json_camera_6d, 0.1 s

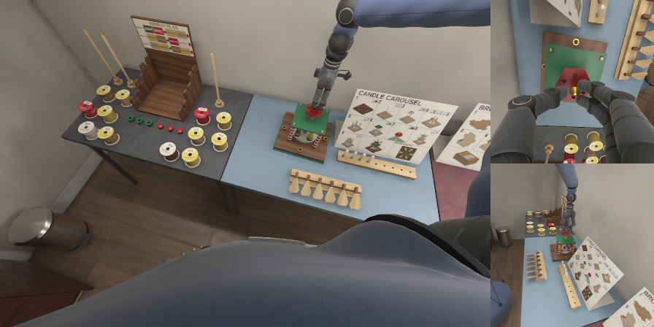R 318 -274 920, -1 52 86, -25 83 -50, 14, tips 0 -18 175, 15 18 177, -15 18 177. Base. Camera 931, 0 -48 -88
{"arm": {"position": [0.318, -0.274, 0.920], "rotation": [0.968, 0.219, -0.123, -0.251, 0.827, -0.504], "gripper": 0.014, "thumb": [0.000, -0.018, 0.175], "index": [0.015, 0.018, 0.177], "middle": [-0.015, 0.018, 0.177]}, "base": [0.000, 0.000, 0.000]}

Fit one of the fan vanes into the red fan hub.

{"arm": {"position": [0.316, -0.282, 0.898], "rotation": [0.963, 0.234, -0.131, -0.268, 0.822, -0.502], "gripper": 0.018, "thumb": [0.000, -0.021, 0.176], "index": [0.015, 0.019, 0.178], "middle": [-0.015, 0.020, 0.178]}, "base": [0.000, 0.000, 0.000]}
